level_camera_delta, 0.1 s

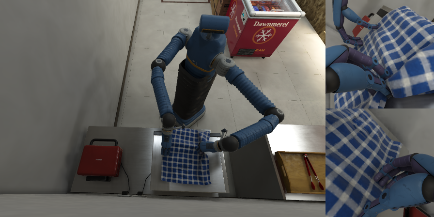R 34 1059 282, 0 100 2, -15 2 -99, 71, tips 15 -2 143, 23 84 142, 6 84 142, -10 85 138. L 266 1038 254, 0 100 -1, 100 0 -8, 0, tips 11 -37 144, 25 -46 143, 3 -50 146, -11 -43 138. Camera 2267, 0 88 48, 100 0 0

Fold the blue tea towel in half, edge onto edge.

R499501501500500500499t500500500i500500500m499500500r500500500 L500500500500500500501t507467493i493517491m502517490r500502499
